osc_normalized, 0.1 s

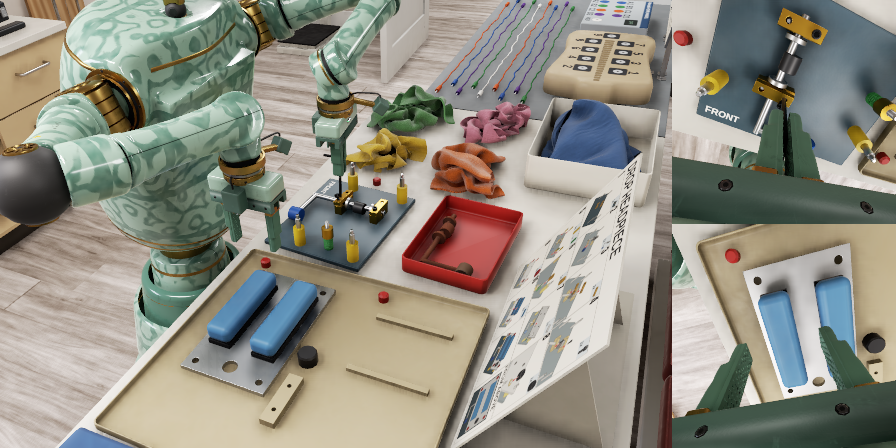R 372 -223 141, 0 1 -100, 100 0 0, 64. L 382 68 116, 0 1 -100, 12 -99 -1, 4. Base. Camera 881 -894 737, -39 72 -57, 90 44 -6

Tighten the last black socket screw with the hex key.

[0.000, 0.000, 0.000, 0.000, 0.000, 0.000, -0.16, -0.004, 0.003, -0.001, -0.001, 0.000, 0.351, 1.00, 0.000, 0.000, 0.000]
